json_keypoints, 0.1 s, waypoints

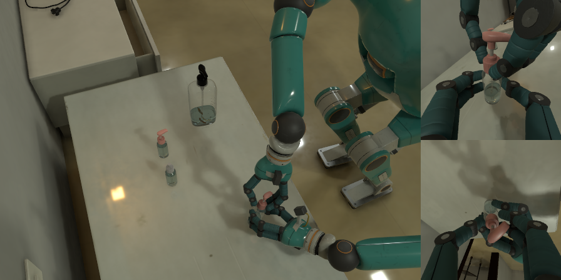R 604 217 546, 27 23 -93, -92 35 -18, 22, tips 0 -20 146, 12 20 146, -12 19 147. L 616 228 505, 53 -80 -26, -82 -42 -38, 22, tips 0 22 145, 12 -17 145, -12 -17 145. Camera 886 600 1455, -20 -55 -81, -94 35 0
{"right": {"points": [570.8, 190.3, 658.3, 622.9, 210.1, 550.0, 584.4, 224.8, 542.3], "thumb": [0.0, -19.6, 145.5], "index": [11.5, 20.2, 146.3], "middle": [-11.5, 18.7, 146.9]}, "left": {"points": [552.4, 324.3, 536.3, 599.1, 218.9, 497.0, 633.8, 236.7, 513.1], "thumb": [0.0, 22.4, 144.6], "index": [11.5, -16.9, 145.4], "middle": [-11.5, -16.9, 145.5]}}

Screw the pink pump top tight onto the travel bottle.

{"right": {"points": [567.6, 193.2, 658.4, 617.7, 211.9, 549.6, 585.9, 224.3, 542.7], "thumb": [0.0, -16.3, 145.5], "index": [11.5, 16.4, 146.3], "middle": [-11.5, 14.1, 146.8]}, "left": {"points": [551.8, 324.0, 537.3, 605.2, 222.1, 500.4, 627.7, 233.8, 511.1], "thumb": [0.0, -7.7, 129.6], "index": [11.5, 5.5, 135.3], "middle": [-11.5, 7.1, 134.5]}}
